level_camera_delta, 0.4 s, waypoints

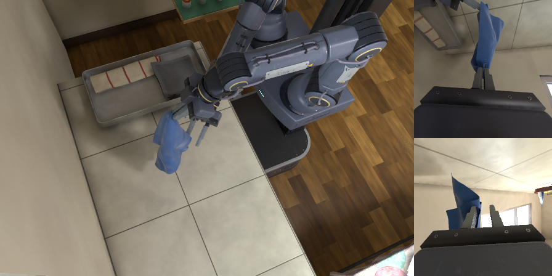R 25 1085 443, -37 37 -85, 92 0 -40, 30. L -22 848 422, -56 82 -8, 15 0 -99, 3. Base. Camera 1230, 6 92 38, 100 -7 0

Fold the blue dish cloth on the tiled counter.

R500500500500500500500 L500500500500500500503
